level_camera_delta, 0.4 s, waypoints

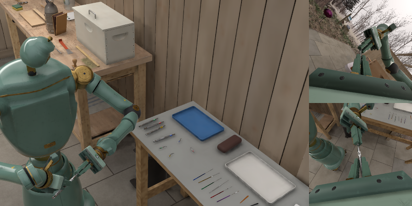R -324 1050 959, 40 74 55, 89 -18 -41, 9. L -288 1065 1029, -44 -10 -89, -64 -66 39, 4. Camera 1291, 1 57 82, 100 -2 0

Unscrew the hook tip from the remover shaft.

R500500500500500500491 L500500500546510594496
